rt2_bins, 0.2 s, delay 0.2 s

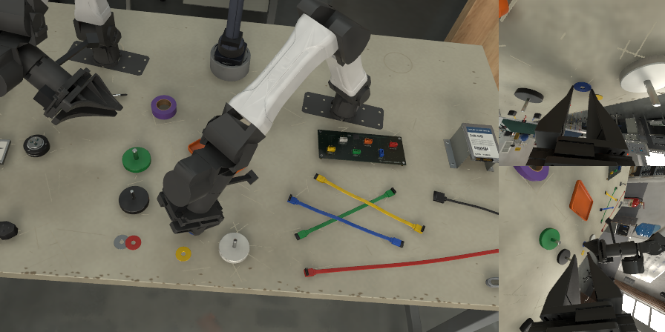R 309 -163 136, 18 81 -55, -15 58 80, 20. L 455 40 19, 30 -35 -89, 75 66 0, 29. Camera 812 151 819, -54 -4 -84, -21 97 9

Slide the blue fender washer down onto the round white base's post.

0 138 152 125 142 133 119 188 112 129 160 121 123 105 163
